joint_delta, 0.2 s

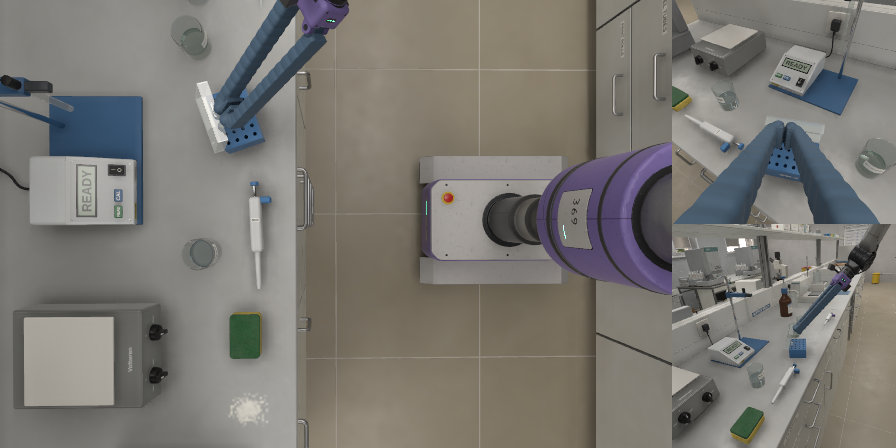R joints 33 43 105 79 42 55, 848 -208 144, 59 40 -70, 45 -88 -13, 0. Torso joints 278. Camera 670 3 1028, -2 1 -100, -100 0 2

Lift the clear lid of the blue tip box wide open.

R495502492499499508501
